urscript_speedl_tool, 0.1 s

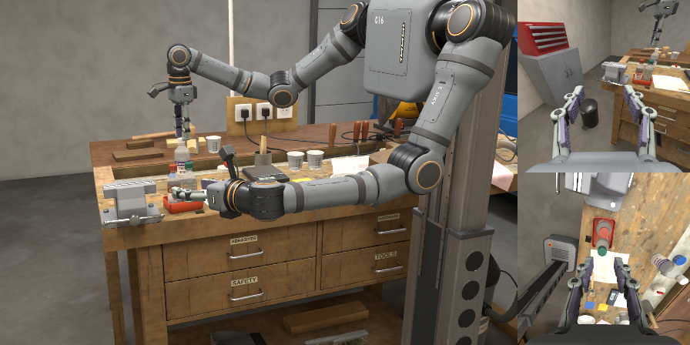R -231 329 1470, 0 100 1, -53 -1 85, 36. L -145 354 1026, -70 14 70, 71 0 71, 68. Camera 571, 0 30 96, 100 0 0

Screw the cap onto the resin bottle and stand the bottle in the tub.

halt
